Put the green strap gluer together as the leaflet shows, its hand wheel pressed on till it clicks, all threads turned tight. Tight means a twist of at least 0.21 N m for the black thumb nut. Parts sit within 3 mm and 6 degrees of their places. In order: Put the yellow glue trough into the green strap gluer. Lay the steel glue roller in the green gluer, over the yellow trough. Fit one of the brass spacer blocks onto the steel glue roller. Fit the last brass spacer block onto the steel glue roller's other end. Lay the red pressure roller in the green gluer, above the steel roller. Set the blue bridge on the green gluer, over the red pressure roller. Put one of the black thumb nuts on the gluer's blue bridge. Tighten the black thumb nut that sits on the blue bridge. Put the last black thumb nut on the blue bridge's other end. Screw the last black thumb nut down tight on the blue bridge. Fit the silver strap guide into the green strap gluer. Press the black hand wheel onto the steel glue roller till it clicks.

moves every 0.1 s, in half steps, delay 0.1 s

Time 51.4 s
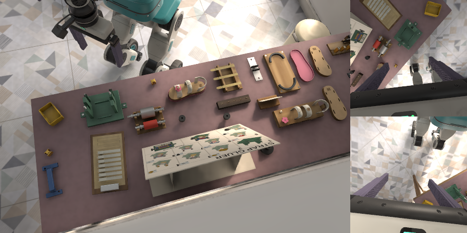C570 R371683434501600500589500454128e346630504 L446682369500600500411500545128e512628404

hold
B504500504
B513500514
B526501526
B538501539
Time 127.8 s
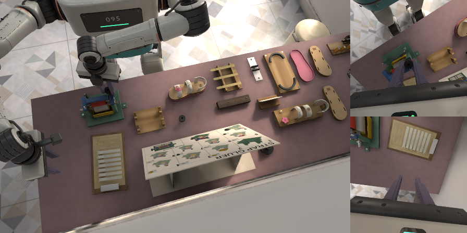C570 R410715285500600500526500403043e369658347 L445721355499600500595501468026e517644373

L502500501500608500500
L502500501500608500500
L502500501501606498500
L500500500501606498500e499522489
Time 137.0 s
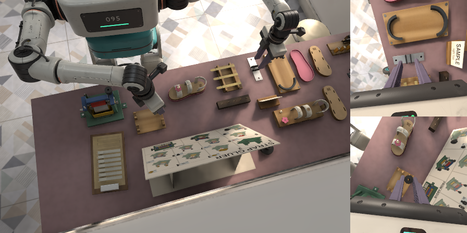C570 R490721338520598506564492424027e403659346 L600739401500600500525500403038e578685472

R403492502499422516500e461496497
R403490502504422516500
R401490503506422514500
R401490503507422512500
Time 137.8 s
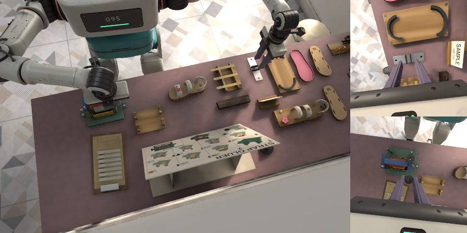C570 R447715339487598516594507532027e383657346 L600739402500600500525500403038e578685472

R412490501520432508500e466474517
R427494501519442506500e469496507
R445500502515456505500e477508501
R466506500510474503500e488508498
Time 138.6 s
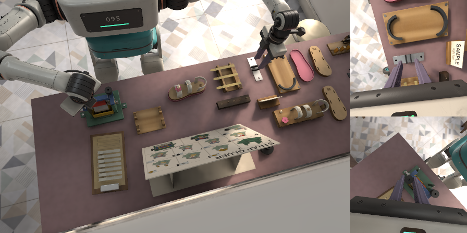C570 R423715340469593522556499583027e373653349 L600739401500600500525500403038e578685472

R499508502498500501500
R498516501
R498516499
R498514499
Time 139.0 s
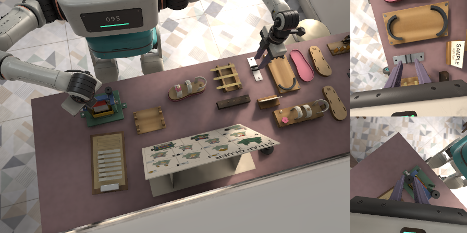C570 R423717340469593521556501583027e372654348 L600739402500600500525500403038e578685472

R500514500
R500512500
hold
R499504502
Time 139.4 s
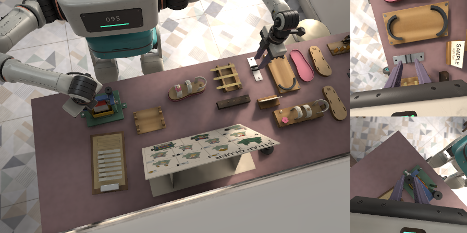C570 R423719339469593521556501583027e372655348 L600739401500600500525500403038e578685472

hold
hold
R498504501500544500500
R498504501500590500500e467504507
R498504501500606500500
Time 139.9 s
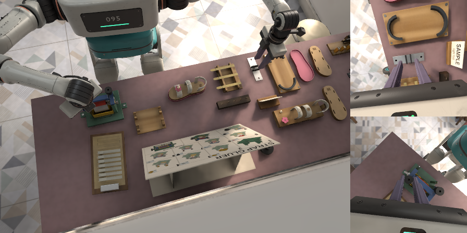C570 R423719339474593527573501568027e371655348 L600739402500600500525500403038e578685472

R498504501500606500500e442502520
R498504501500608500500
R498504501500608500500e425500534
R498504501500608500500
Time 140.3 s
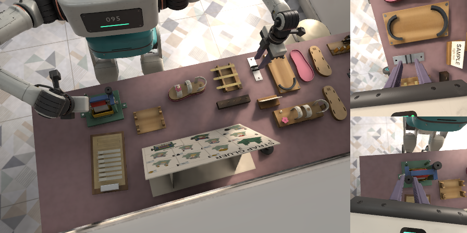C570 R423719339506593536599500483027e355655354 L600739401500600500525500403038e578685472

R498504501502606501500e422498550
R498504501502606501500
R498504501502608501500
R498504501502608501500e438498561
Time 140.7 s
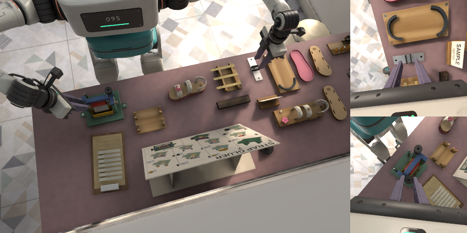C570 R423719339531593521555500417026e339656366 L600739402500600500525500403038e578685472

R496504501502606501500
R498504501502602501500e462490551
R497504503502598501500
R497504503502596501500e491472531
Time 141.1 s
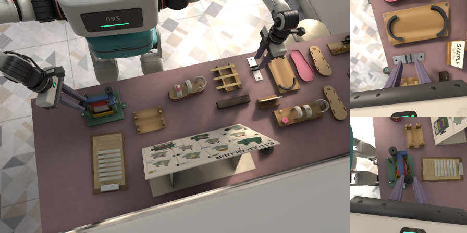C570 R423719339537593496490500401026e331654375 L600739402500600500525500403038e578685472

R497504503502594501500 L500500500
R497504503502592501500e529444509
R497504503502592501500
R497504503502594501500e568420497
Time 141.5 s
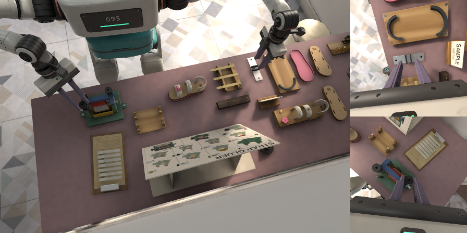C570 R423719339526592472427500431026e333646379 L600739402500600500525500403038e578685472

R497504503502598499500
R497504503502602499500e594442472
R497504503502606501500e597466456
R497504503502608499504
